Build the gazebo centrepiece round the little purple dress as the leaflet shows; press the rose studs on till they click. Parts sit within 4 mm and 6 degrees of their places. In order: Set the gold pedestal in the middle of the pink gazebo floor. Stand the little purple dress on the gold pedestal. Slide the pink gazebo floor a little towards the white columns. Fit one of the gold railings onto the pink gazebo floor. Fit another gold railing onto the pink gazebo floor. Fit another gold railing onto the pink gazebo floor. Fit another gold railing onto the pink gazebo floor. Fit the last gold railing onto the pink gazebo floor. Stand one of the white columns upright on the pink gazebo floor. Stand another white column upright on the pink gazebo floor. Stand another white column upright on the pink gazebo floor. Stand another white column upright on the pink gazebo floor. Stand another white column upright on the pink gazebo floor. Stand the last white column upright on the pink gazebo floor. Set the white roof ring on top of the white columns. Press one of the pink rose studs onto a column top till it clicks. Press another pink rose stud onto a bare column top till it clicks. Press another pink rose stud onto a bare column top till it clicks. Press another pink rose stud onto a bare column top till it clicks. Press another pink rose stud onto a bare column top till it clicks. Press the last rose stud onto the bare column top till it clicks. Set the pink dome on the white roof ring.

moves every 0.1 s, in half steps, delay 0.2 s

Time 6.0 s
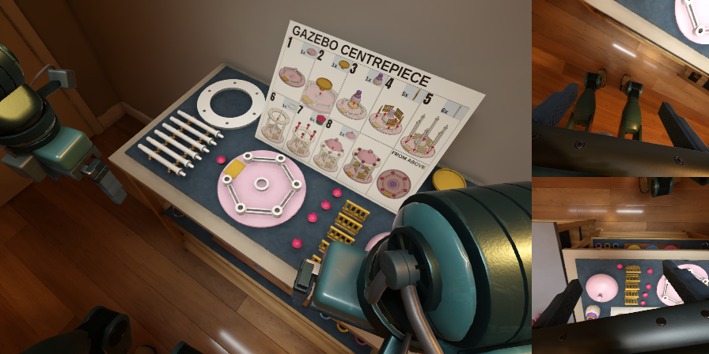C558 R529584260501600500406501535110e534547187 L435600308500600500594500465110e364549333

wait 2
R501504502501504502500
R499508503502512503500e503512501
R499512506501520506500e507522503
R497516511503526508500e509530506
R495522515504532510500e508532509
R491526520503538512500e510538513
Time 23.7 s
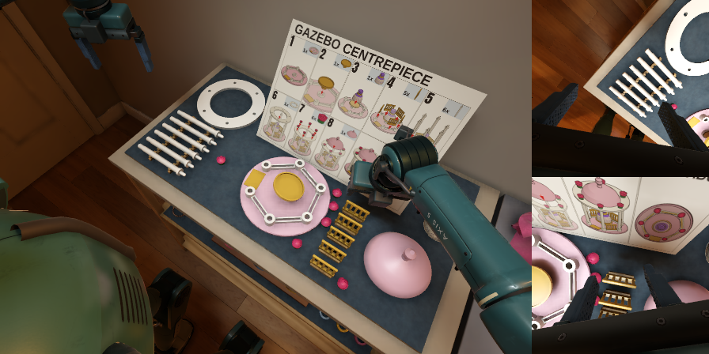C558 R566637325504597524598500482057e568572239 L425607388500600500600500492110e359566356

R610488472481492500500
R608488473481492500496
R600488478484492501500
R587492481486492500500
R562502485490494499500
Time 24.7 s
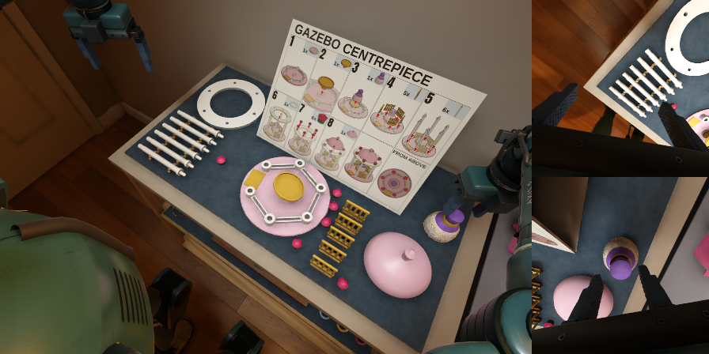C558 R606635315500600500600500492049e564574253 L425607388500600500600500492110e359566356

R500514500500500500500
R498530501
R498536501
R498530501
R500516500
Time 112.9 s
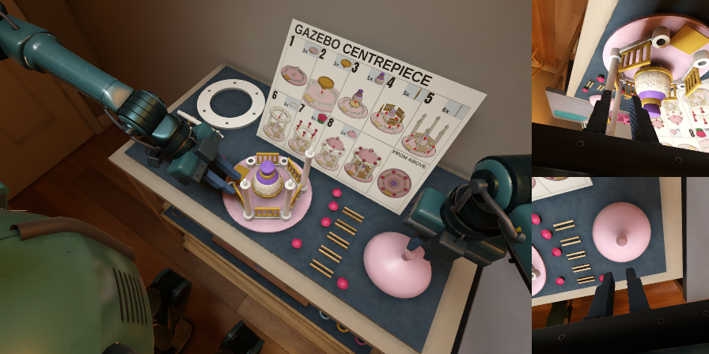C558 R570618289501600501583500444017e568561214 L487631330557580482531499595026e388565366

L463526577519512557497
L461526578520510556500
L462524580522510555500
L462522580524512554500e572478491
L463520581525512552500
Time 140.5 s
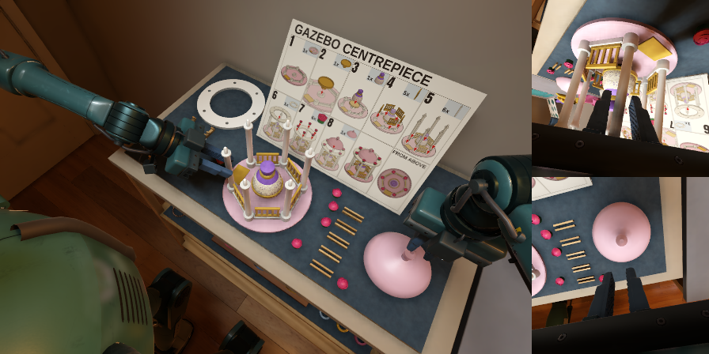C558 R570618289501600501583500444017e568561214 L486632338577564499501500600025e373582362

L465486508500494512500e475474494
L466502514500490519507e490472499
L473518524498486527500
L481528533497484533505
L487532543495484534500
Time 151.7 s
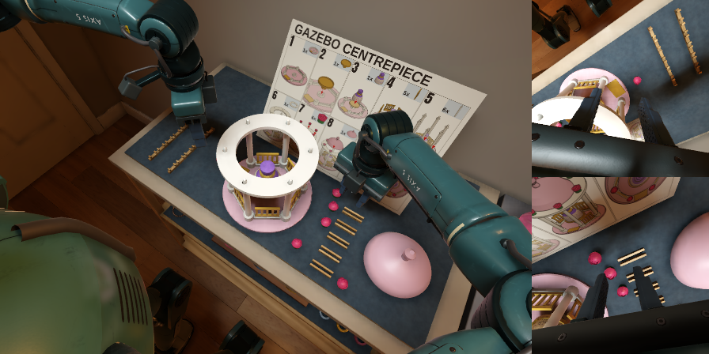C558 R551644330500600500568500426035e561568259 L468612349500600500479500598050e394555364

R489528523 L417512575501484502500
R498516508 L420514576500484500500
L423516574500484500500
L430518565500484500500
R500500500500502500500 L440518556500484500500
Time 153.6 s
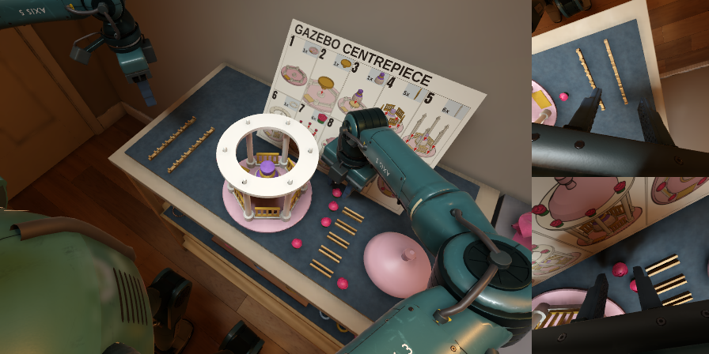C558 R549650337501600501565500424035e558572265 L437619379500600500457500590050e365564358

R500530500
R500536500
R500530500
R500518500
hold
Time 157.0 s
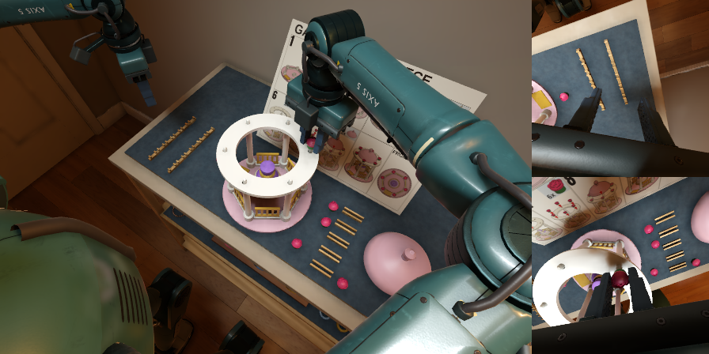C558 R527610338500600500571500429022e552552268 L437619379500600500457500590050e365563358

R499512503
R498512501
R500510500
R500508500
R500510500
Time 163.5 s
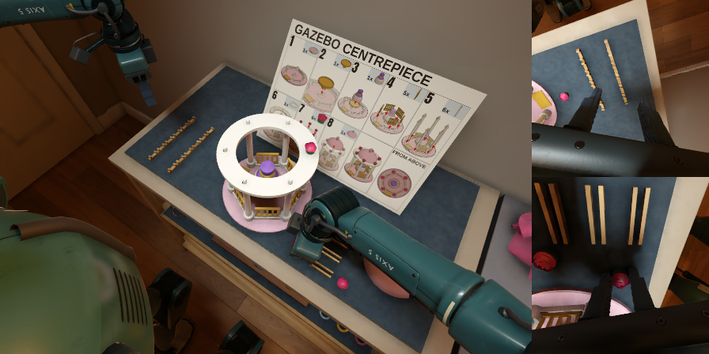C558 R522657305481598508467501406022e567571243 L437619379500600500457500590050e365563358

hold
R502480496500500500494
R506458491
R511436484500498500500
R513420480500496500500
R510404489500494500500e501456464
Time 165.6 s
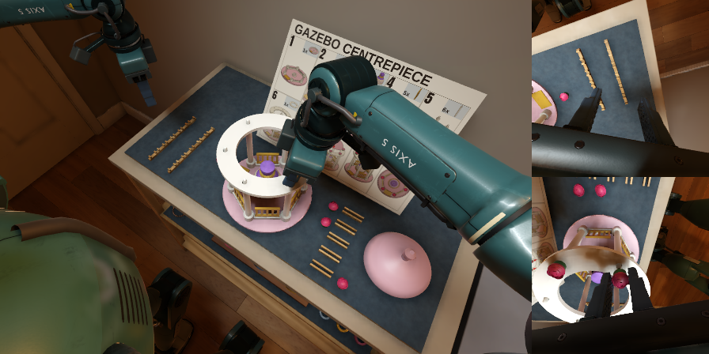C558 R516610320481598506474501403022e561550251 L437619379500600500457500590050e365563358

R500504500
R500508500
R500512500
R500510500
R500510500
R500510500
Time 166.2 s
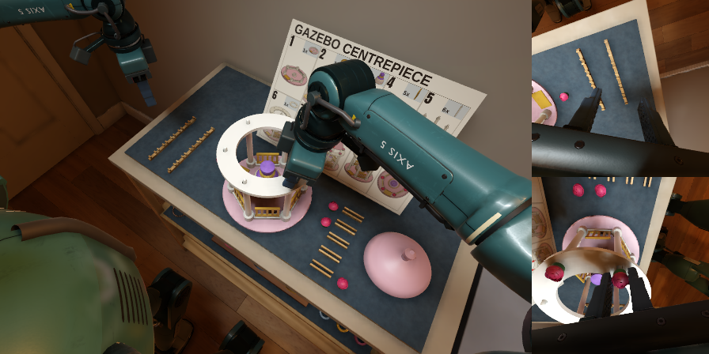C558 R516612320481598506474501403022e561551251 L437619379500600500457500590050e365563358

R500512500
R500510500
R502506499
hold
hold
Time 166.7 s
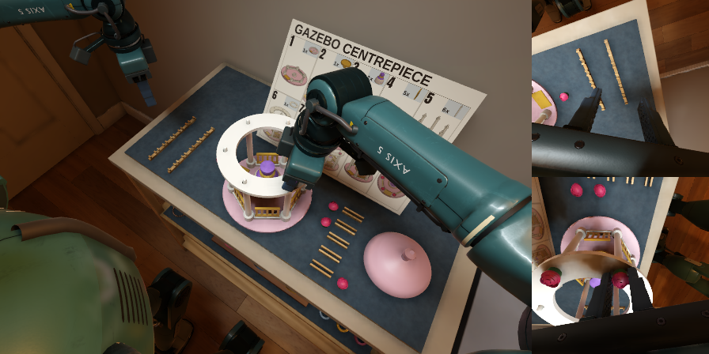C558 R516614320481598506474501403022e561552251 L437619379500600500457500590050e365563358

hold
R500506500500500500490
R500512500
R500514500
R500520500
R500524500
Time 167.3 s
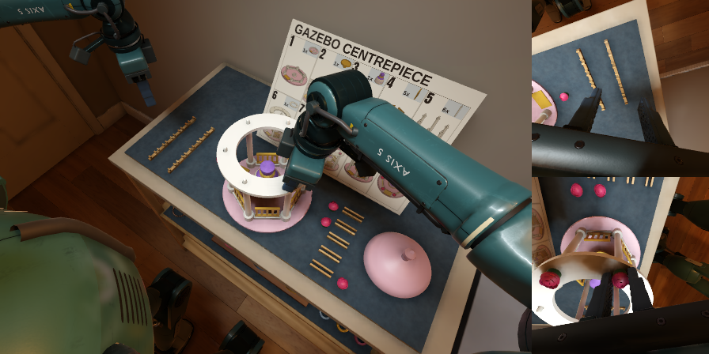C558 R516614320480598507474502403022e561552251 L437619379500600500457500590050e365563358

R501530497
hold
hold
hold
R501522497
R501514497
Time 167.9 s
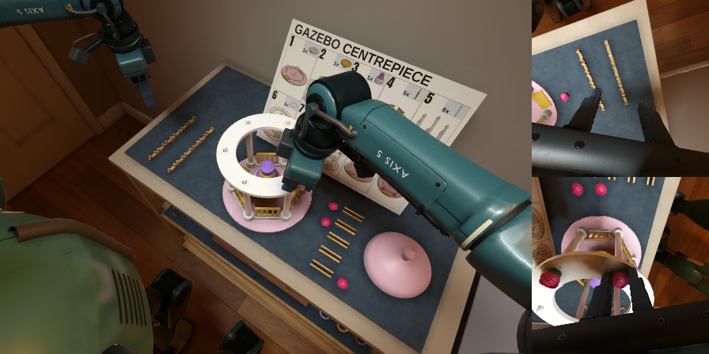C558 R516615321480598507474502403022e562552251 L436619379500600500457500590050e365563358

R502508499
R502502499497500499512
R500500500
hold
hold
hold
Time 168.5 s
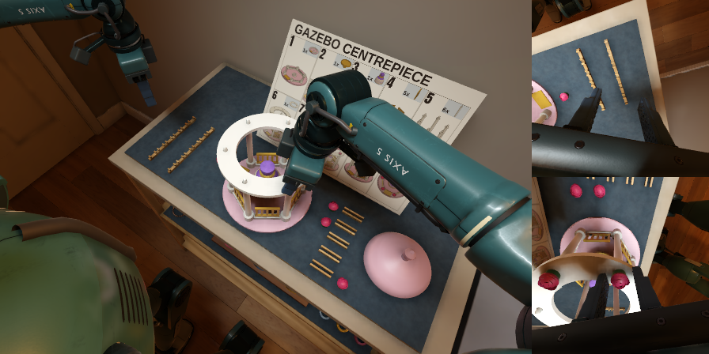C558 R516615320481598506474501403034e561552251 L437619379500600500457500590050e365563358

hold
R503480498
R512464497
R541476498500506496500
R572506498499512494500e509498476
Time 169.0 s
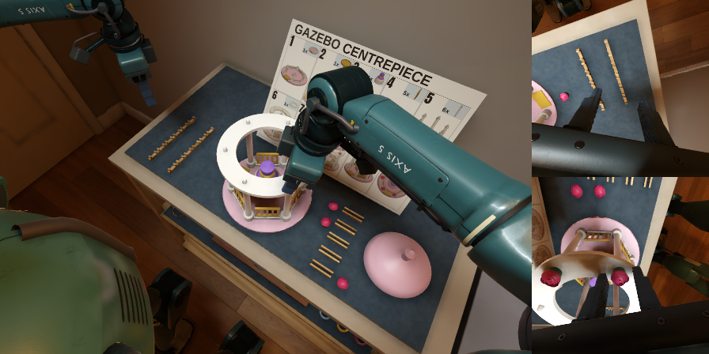C558 R517611320481598506474501403034e561551250 L437619379500600500457500590050e365563358

R593534501497516492500
R598552503498518489503
R591570507497518488500
R577582511495520489500
R552594519494522487500
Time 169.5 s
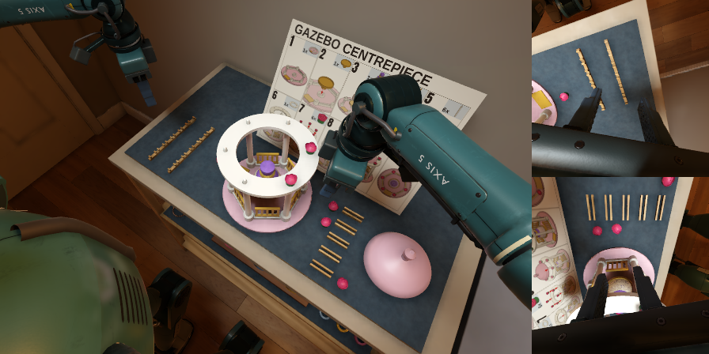C558 R539620320489599506461501408037e564554246 L437619379500600500457500590050e365563358

R529600527494522487500
R506594529495518489500
R494580525496516490500
R490560518499510494500
R492542510500506496500
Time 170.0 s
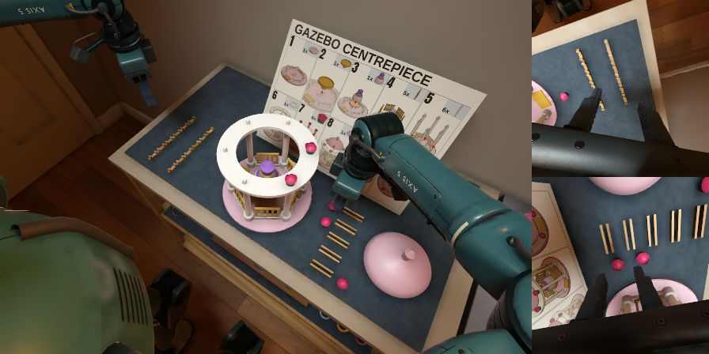C558 R546644326499600502446501416037e562564257 L437619379500600500457500590050e365563358

R498522504
hold
hold
hold
R500514500
R502530499499500503500
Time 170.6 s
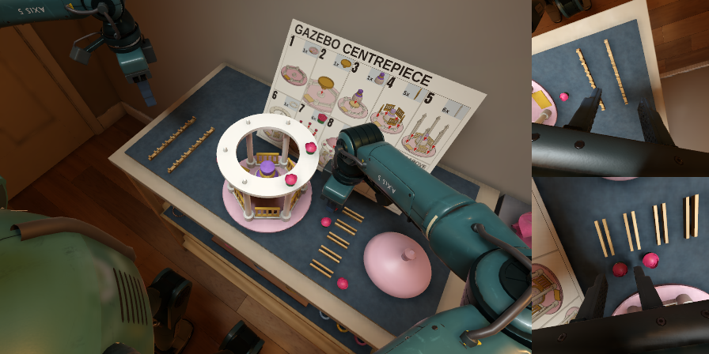C558 R545649328501600501443502418037e561566260 L437619379500600500457500590050e365563358

R502536499
R500528500e497510507
R500516500e498502504
R500506500e498498504
Re500500500
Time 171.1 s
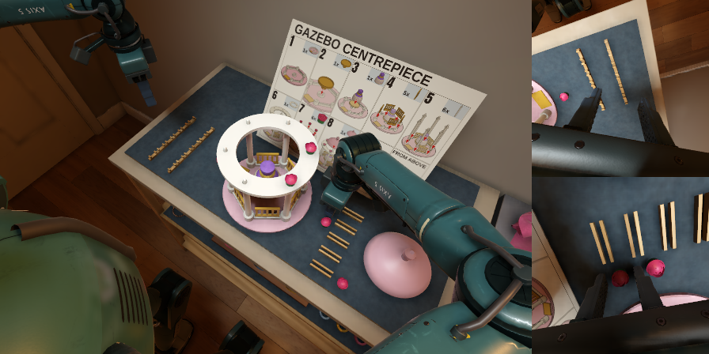C558 R546656328500600501443501418037e560569261 L437619379500600500457500590050e365563358

R500500500500498500481
hold
hold
hold
hold
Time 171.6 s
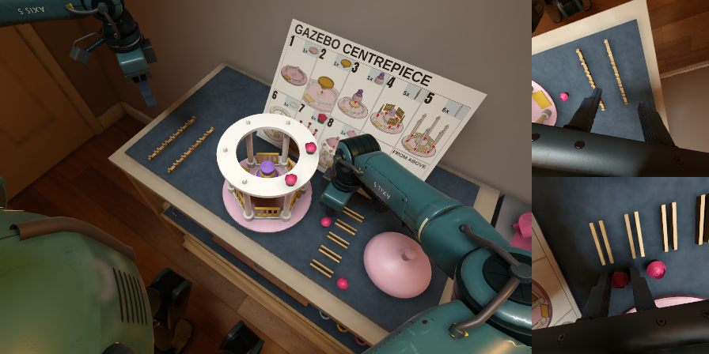C558 R546656328500600501444501417022e560569261 L437619379500600500457500590050e365563358

hold
R500500500500500500494
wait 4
R500480500
R503458501
R506436501
R508422502
R507406507
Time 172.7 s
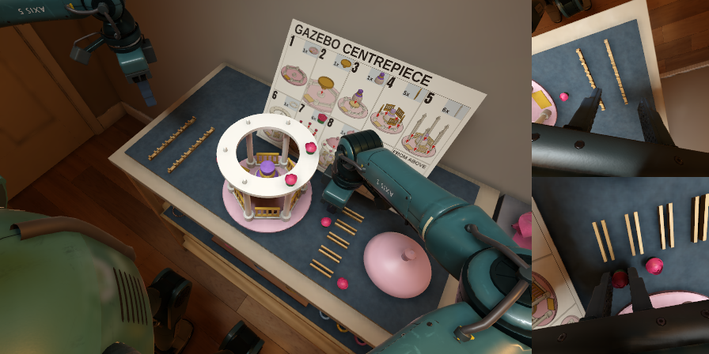C558 R546651328500600501444501417022e561566259 L437619379500600500457500590050e365563358

R501398513500498500500
R490396522
R478400530497498499500
R466408540497496499500
R455418549e459462544
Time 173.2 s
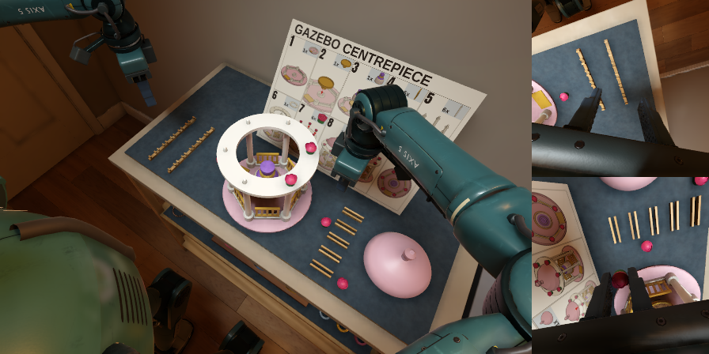C558 R546625331500600501445501417022e559555259 L437619379500600500457500590050e365563358

R443430556500496500500e451468554
R435440562e445476560
R427460564500496500500e440488563
R424480564e436498563
R429500556500496500500e440508559
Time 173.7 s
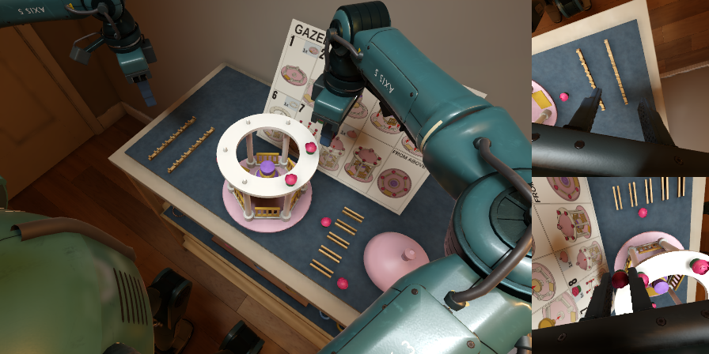C558 R532606345500600500448500415022e546548274 L437619379500600500457500590050e365563358

R441512546e452514544
R461522529503498501500e471514530
R481526514
R494518506
hold
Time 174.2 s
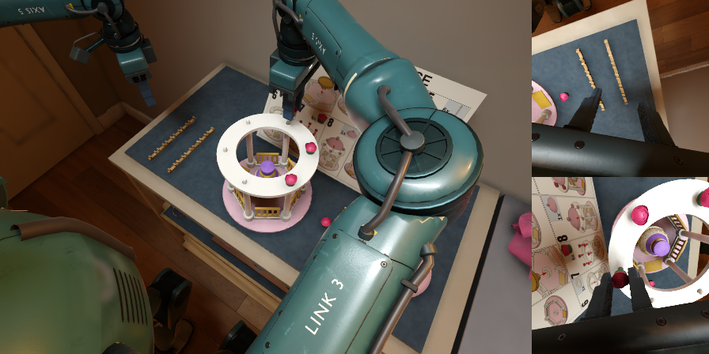C558 R517608357500600500450500413022e535550284 L437619379500600500457500590050e365563358

hold
hold
R502502499
R502506499
R501510497
R501510497
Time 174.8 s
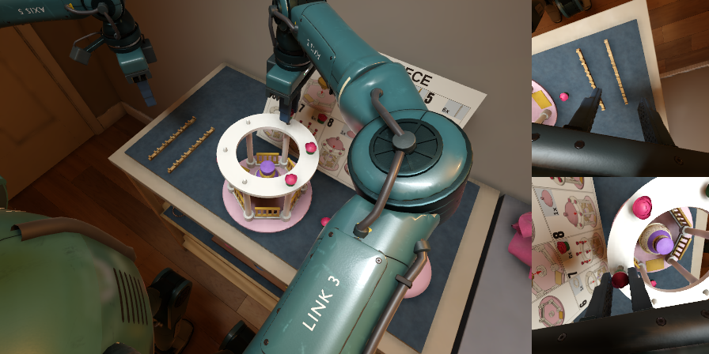C558 R517610357500600501450501414022e535551284 L437619379500600500457500590050e365563358

R502510499
R502510499
R500512500
R500510500
R500508500
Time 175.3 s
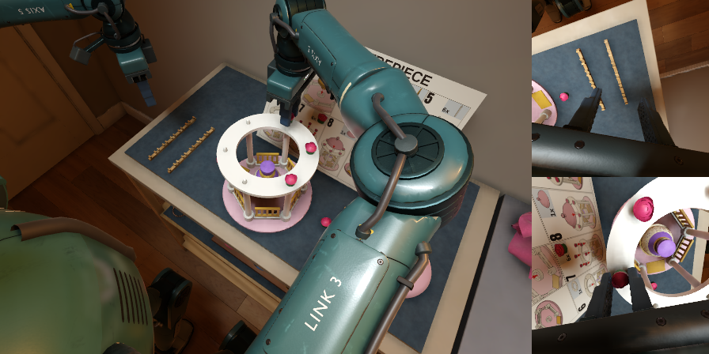C558 R517612357500600501450501414022e536552284 L437619379500600500457500590050e365563358

hold
hold
hold
R500506500501500502490
R500510500
R500514500
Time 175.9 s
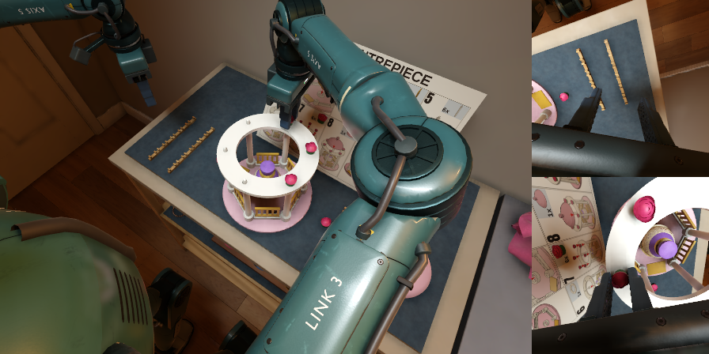C558 R517614357500600501450501414022e536553284 L437619379500600500457500590050e365563358

R500520500
R500524500
R500528500
R499530498
hold
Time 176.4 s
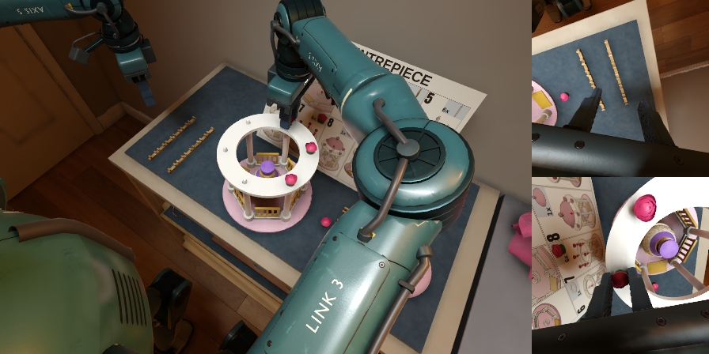C558 R517614357499600502450502414021e537553284 L436619379500600500457500590050e365563358

hold
R502528499
R502526499
R501520497
R501514497
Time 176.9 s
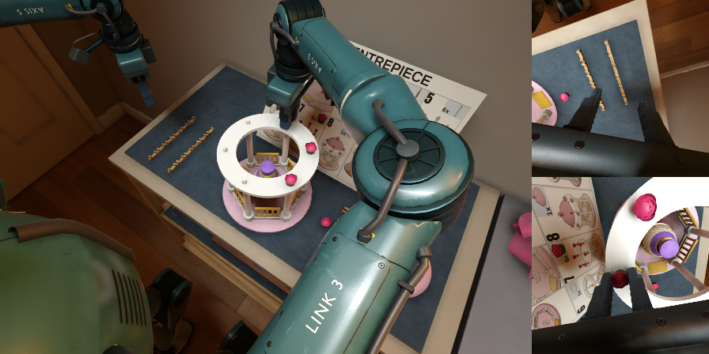C558 R517614357499600502450502414021e537553284 L436619378500600500457500590050e365563358

R500506500
R500500500497498499512
hold
R500500500500500500500
hold
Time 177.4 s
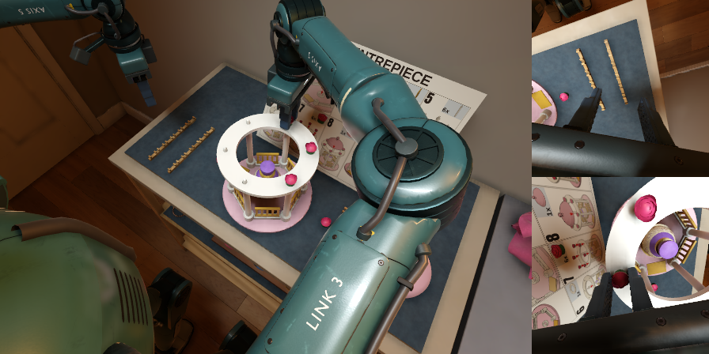C558 R517614357500600501450501413031e536553284 L437619379500600500457500590050e365563358

hold
hold
R501482497 L518514491501504497497
R505464492 L538530481501508494495
R522464475 L557546474504510491500
R540478451500502500500 L570554468505512490497
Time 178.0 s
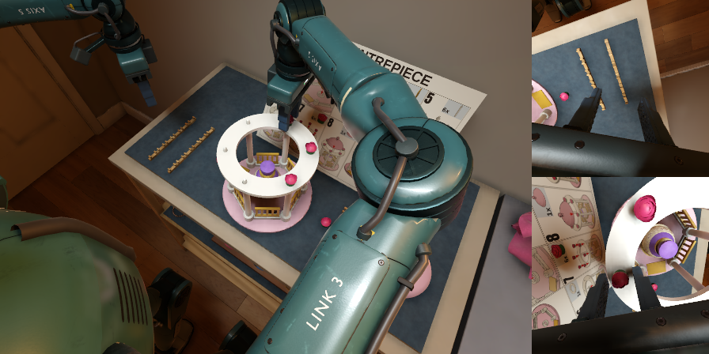C558 R517612357500600501450501413033e537551283 L439621378501600500459500591046e367564359

R556490430 L580562462505516490500
R564496421500504500500 L585564459504516488496
R566502417 L585564459503516486500e561518519
R566504417499502498500 L582564458503516486500
R564506418499502498500 L574558464504514488500
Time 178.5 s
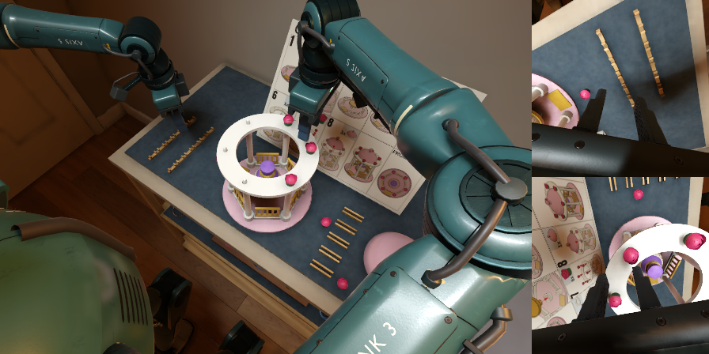C558 R530608341500600502448502415033e552547266 L458636368511599503471500596038e380569364

R564508418499504498500 L561552469503512489497
R566512417 L542540481502508492500
R564514418499502498500e532504412 L526532489501506494500
R564516418500502500500 L511518495
R564518418500502500500 L502506499500500500500
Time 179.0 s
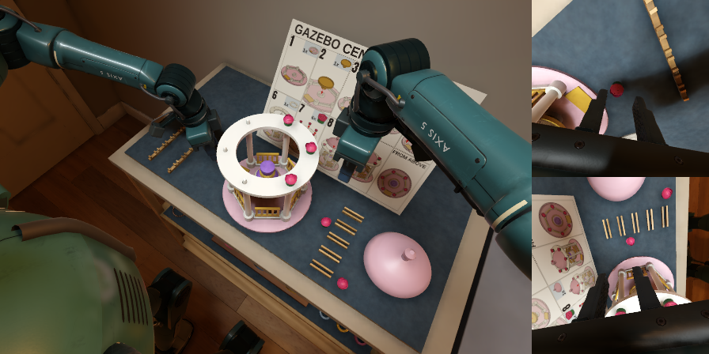C558 R547610319501600502446502416033e563548243 L474649360520598503482500598035e392575366

R565522419500504500500
R561522424
R554520431497502499500
R545518444497502499500
R533514458
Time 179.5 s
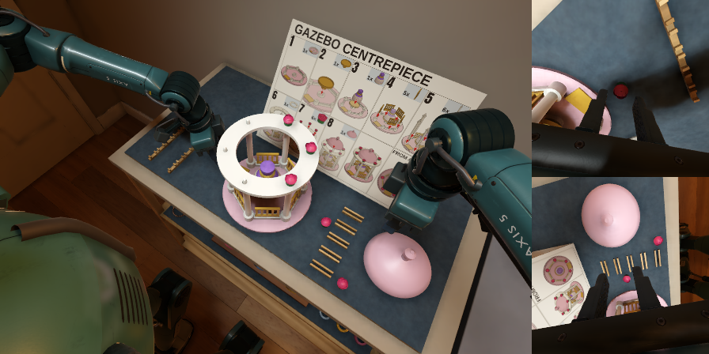C558 R563615298501600502444503417033e567555221 L475651359520598503482500598035e392575366

R524510471
R512504485
R504502495
hold
hold
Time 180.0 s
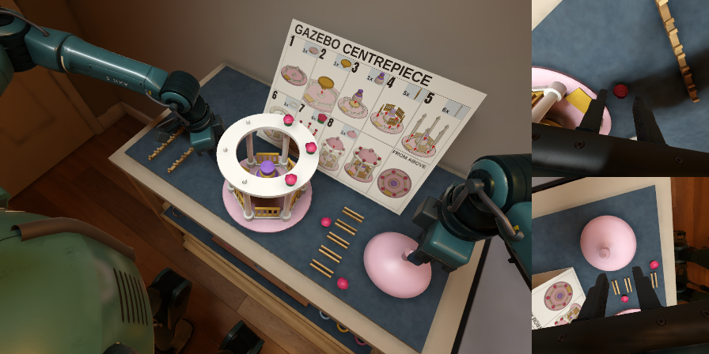C558 R569618289502600501444502417033e567558214 L475651359520598503482500598035e392575366

L503516501
L504532500
L504538500
L503530501
L501516502
L500506500
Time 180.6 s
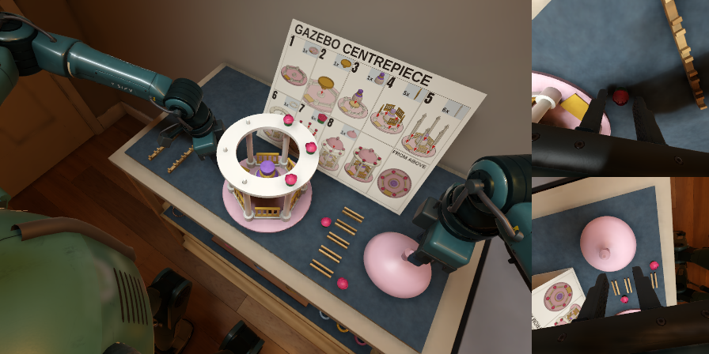C558 R569618289502600501444502417033e567558214 L476657359520598503482501598035e394578366

hold
L500500500500500500482
hold
hold
hold
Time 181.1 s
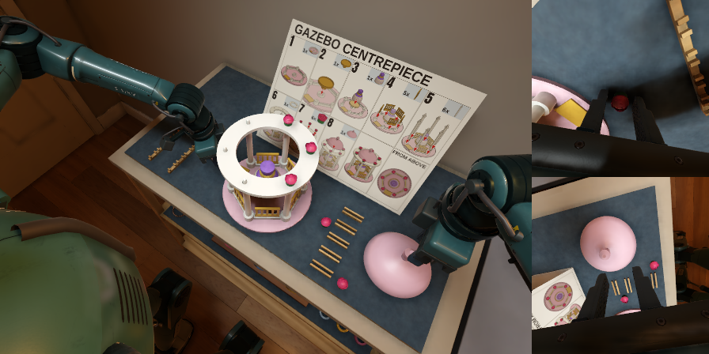C558 R569618289502600501444502417033e567558214 L476658360520598503482500598025e394579366

hold
hold
L500500500500500500494
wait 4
L497480502500502500500
L494458506
L492434517500506500500
L491418524500510500500
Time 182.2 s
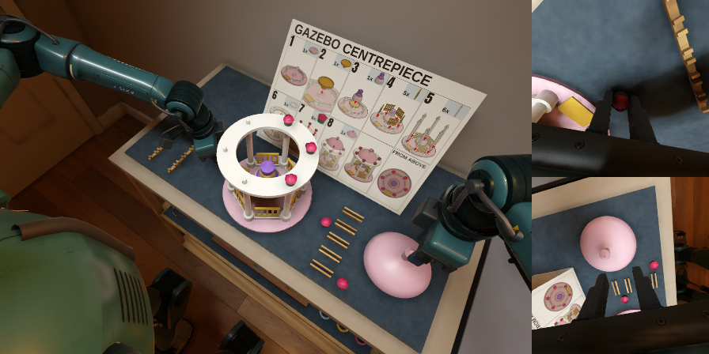C558 R569618289502600501444502417033e567558214 L475654360520598503483500599022e393577366

L499402522500512500500e485454498
L511394514500510500500e503450498
R500500500 L528392506500510500500e518454498
L540398496500510500500e534456498
L554406485500510500500
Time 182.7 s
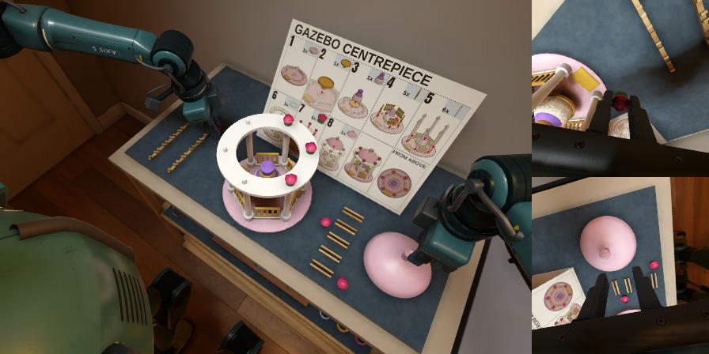C558 R569618289502600501444502417033e567558214 L477629365521598502492500600022e391566366

L563416477500510500500
L566436471500508500500
L563460468500506500500
L546490476500504500500
L527510486
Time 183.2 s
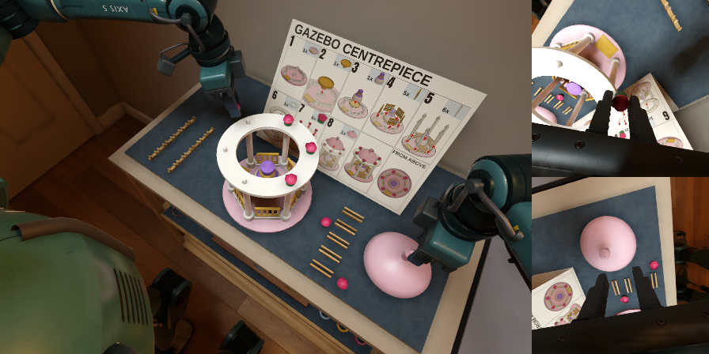C558 R569618289502600501444502417033e567558214 L492610359521598500500500600022e406557364

L510514494
hold
hold
hold
hold
hold
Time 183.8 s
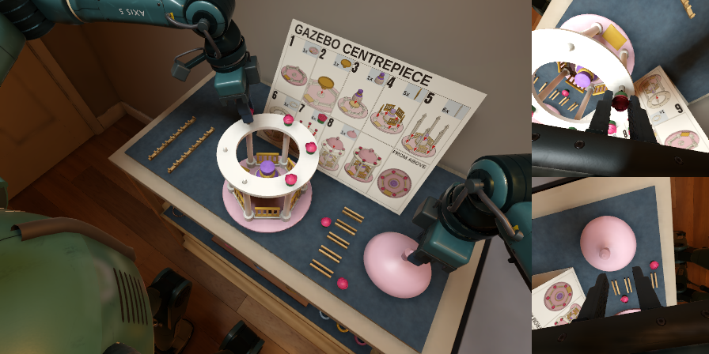C558 R569618290502600501444502417033e567558214 L496611357521598500500500600022e410558364

L500502500
L500506500
L498510501
L498510501
L500510500
L502510499
L502510499
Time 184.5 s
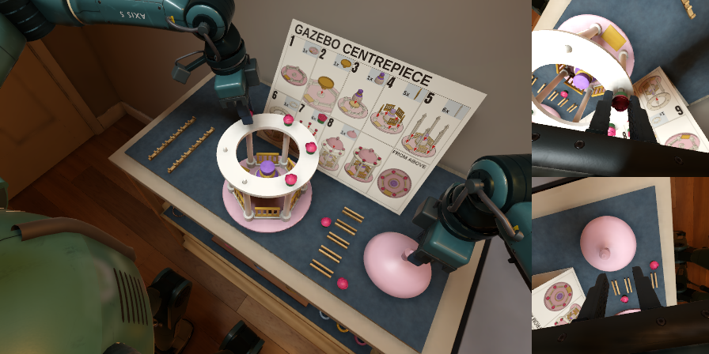C558 R569618290502600501444502417033e567558214 L496613357521598500500500600022e410559364

L500510500
L500508500
hold
hold
L500500500
